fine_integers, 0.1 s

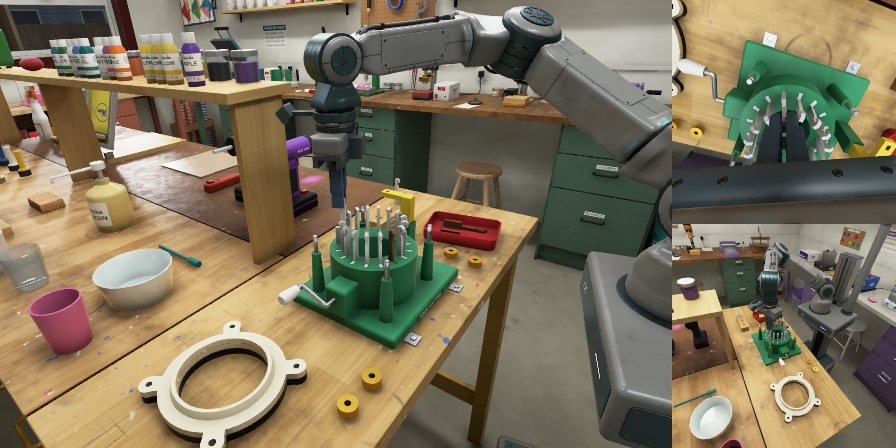R 584 77 1047, 0 0 -100, 16 -99 0, 4. Camera 316 643 1312, 39 -80 -44, -91 -42 -4
58433,7692,104747,31287,2443,-25,398

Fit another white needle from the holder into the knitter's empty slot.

58448,7701,102885,31292,2445,-24,0
